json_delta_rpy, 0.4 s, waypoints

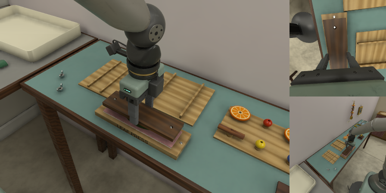R 443 -140 57, 0 0 -100, 100 1 0, 57. Camera 113 -354 455, 63 40 -66, 55 -83 3

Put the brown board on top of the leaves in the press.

{"arm": {"position": {"x": -0.2, "y": 0.2, "z": -14.7}, "rotation": {"roll": 0.0, "pitch": 0.0, "yaw": 0.1}, "grip": 0.47}}
